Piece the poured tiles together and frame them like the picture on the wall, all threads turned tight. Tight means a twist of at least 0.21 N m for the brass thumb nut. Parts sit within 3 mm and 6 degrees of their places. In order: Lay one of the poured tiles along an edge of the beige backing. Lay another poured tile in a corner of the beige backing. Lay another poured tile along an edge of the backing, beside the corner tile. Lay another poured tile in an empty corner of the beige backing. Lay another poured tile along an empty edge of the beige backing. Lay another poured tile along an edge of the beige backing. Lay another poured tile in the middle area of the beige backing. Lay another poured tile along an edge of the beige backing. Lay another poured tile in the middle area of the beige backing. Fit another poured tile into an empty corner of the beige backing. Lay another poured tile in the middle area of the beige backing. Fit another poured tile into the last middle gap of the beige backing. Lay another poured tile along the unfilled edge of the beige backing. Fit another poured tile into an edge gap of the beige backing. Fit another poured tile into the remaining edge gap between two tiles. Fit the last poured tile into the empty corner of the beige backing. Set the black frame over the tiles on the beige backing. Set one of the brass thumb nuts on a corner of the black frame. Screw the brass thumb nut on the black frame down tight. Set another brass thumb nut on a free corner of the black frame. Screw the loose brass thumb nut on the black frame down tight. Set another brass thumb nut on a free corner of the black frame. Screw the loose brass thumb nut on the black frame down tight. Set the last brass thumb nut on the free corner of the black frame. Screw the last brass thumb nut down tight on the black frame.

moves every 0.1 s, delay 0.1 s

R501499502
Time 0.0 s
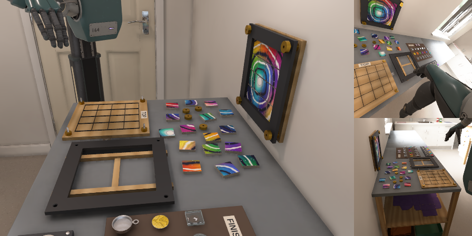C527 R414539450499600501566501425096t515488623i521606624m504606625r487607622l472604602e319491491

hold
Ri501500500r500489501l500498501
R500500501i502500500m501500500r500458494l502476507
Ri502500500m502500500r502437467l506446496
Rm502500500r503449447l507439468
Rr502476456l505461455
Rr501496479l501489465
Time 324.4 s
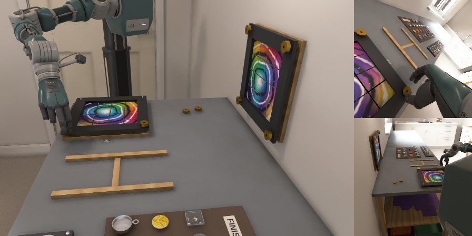C527 R418599431499600503546503411036t517523624i524574625m506574625r490540565l479539558e360539519

R497506515497499500500t499507499i499496499m500496499r500500499l500500499
R497507516497499500500t500515496i499491498m500492497r500500497l501500497
Rt502521493i499486497m500486496
Rt503520493i499486497m500487496r500500497l501501497
Rr500500497
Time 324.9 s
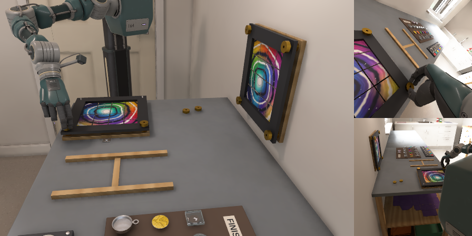C527 R417599435500600499547499412013t515537620i523566624m506565623r490540563l479539557e356536522

Rl500500498
Rr500500497l500500498
Rl500500498
Rr500501497l500501498
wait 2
R501505502501504501500r500501498l500501498
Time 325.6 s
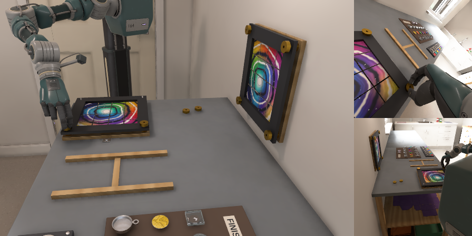C527 R417599435500600499547499412011t514538621i523563623m506565623r490541558l478540553e356536522

R501505502501509500500
R501505502501512500500
R501505502500513500500r500501499
R501505502500513501500
R501505502501513500500
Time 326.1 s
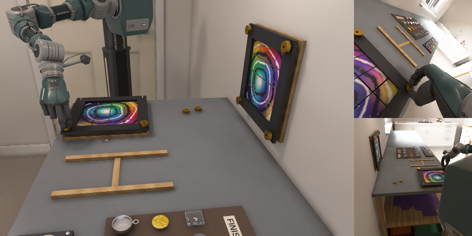C527 R417599435500600499534499406011t513537621i523562623m506565623r490542556l478541551e356536522

R501505502501513500500
R501505502501513500500
R502505502501512501500
R502505502501512501500
R501505502500513500500
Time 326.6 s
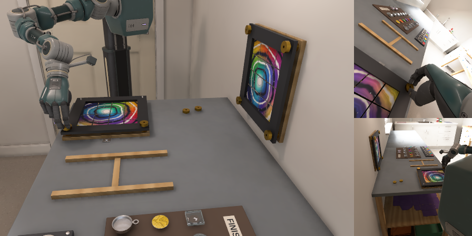C527 R417599435500600499513499401011t513538621i523562623m506565623r490542556l478541551e358537521

R501505502500513500500
R501505502501513500500
R501505502501513500500
R501505502501513500500
R501505502501513500500
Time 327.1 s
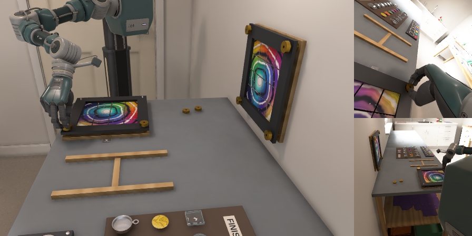C527 R418599435500600499491499400011t513538621i523562623m506565623r490542556l478541551e360540519

R501505502501513500500
R501506502501513500500
R501506502501513500500
R501506502501512500500
R501506502501508501500
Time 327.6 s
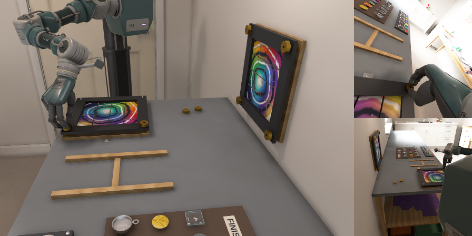C527 R418599435500600499470499405011t513538621i523562623m506565623r490542556l478541551e364543517

hold
R500506502501501500500
hold
hold
R500500501500500500500
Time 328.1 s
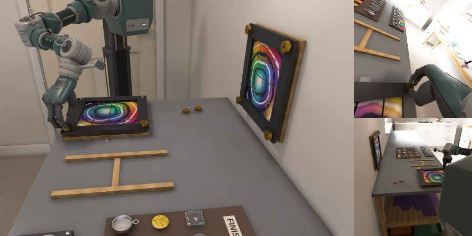C527 R418599435500600499463499407011t513538621i523562623m507565623r490542556l478541551e366544516

hold
hold
hold
R500499502
hold
hold
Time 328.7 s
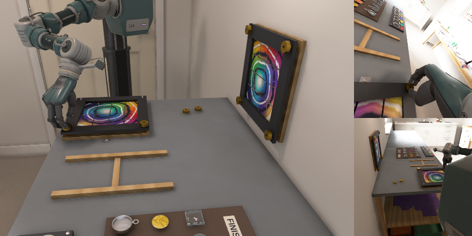C527 R418599435500600499464499407011t513538621i523562624m507565623r490542556l478541551e365544517

hold
Ri499494498
Rt504507497i499500499m499498498r500499502l500499501
R500499501500500500500t503490502i500509501m500507501r500499504l501498505
Rt502479503i500515502m500512502r500498508l501497506
Rt502476503i501515502m500512502l501499507
Rt500483502m500507501
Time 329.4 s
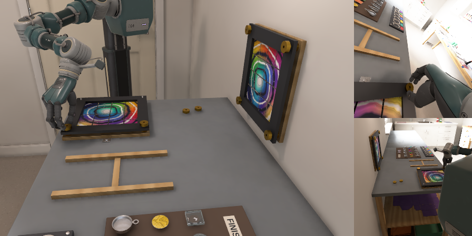C527 R418599435500600499464499407033t515525623i523573625m506574625r490540562l479539556e365544517

Rt500494500i500502500r500500502
Rr500500502l500500501
R501499502500495500500t500501500
R501503502501476501500
R501505502501457501500
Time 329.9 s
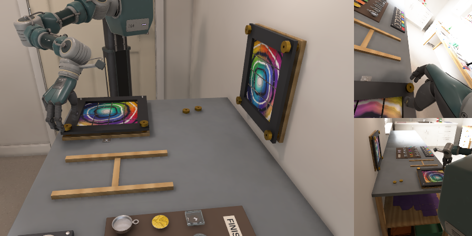C527 R418599435500600499469499405048t515515624i524578625m506578625r490540566l479539559e365544517

R500503502500451501500
R500500502499454500500
R500498501499464500500
R498497500499480500500
hold
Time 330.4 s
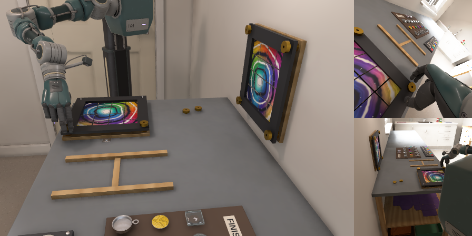C527 R418600436499600500539500408047t515515624i524578625m506578625r490540566l479539559e357537521

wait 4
R501499501
hold
hold
hold
R500500502500499499500t500505500i500495500m500495500
R499500503
Ri500495500m500495500
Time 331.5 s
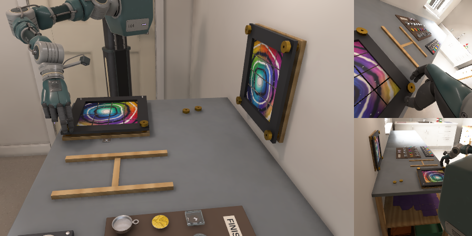C527 R418600435500600500541500409045t515516624i524577625m506577625r490540566l479539559e356537522

Rt500504500i500495500m500495500
Rt500504500i500496500m500495500
Rt500504500i500495500m500495500
Rt500504500i500496500m500495500
Rt500504500i500495500m500501500
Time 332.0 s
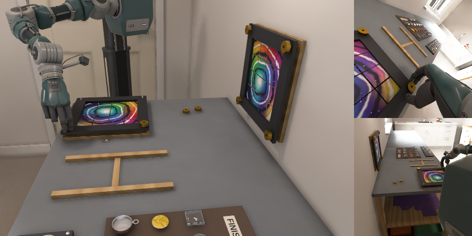C527 R418600436500600500542500409031t515523624i524569625m506569625r490540566l479539559e356536522

Rt500504500i500501500m500501500
Rt500504500i500501500
Rt500504500
Rt500504500
Rt500504500
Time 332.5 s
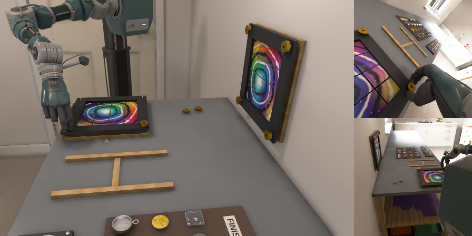C527 R418600436500600500542500409025t515529624i524568626m506570626r490540566l479539559e356536522

Rt500504500
Rt500505498i500496499m500496498
Rt501517494i499490497m500490496r500500498l500501498
Rt503527488i498484495m499485494r500500497l501500497
Rt503530487i498484495m499485494l501500497
Rr500500497l501500498
Rt503528488m500486495r500500497l500500498
Rl500500498
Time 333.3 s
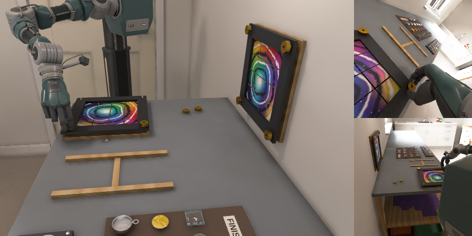C527 R418601436500600500542500409018t516533624i525566625m505567624r491540563l479539556e356536522

Rr500500497l500500498
hold
Rr500501497l500501498
hold
R500499501500503500500
R500499501500508500500t503529487r499501499l500501499
